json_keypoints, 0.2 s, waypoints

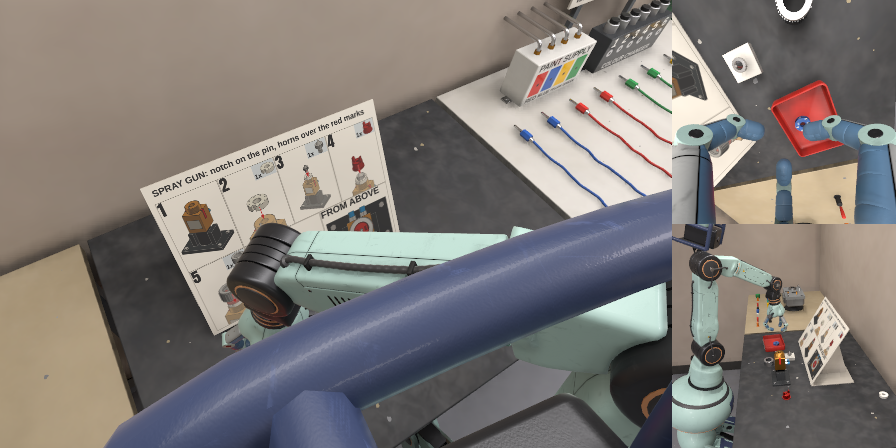R 315 153 126, 8 4 -100, -53 85 -1, 46, tips 0 -31 133, 27 15 132, -27 15 132. Camera 89 232 772, 44 -37 -82, -61 -79 2
{"arm": {"points": [305.6, 147.8, 246.0, 332.6, 124.8, 126.8, 297.9, 180.5, 126.2], "thumb": [0.0, -31.1, 132.9], "index": [26.6, 15.0, 132.4], "middle": [-26.7, 15.4, 132.2]}}

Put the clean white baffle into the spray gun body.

{"arm": {"points": [299.2, 93.2, 272.6, 338.1, 70.4, 156.6, 303.0, 126.1, 152.7], "index": [26.8, 15.2, 132.5], "middle": [-26.8, 15.8, 132.4]}}
